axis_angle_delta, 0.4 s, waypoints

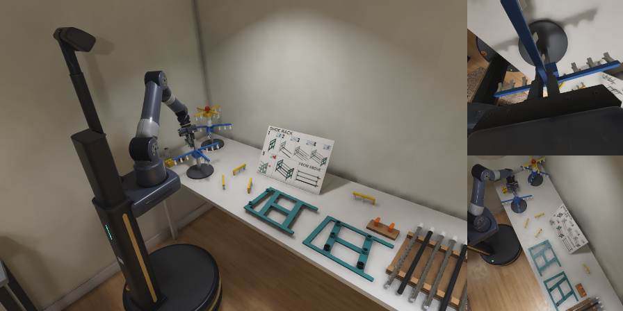R 474 140 181, -12 -35 -93, 95 -32 0, 11. Base. Camera -579 -1117 960, 66 58 -48, 62 -78 -10

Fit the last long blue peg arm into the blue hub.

position: 0.1 0.2 -1.9; rotation: 0.55 -0.64 0.53 0.1; gripper: 0.0
base: 0.0 0.0 0.0
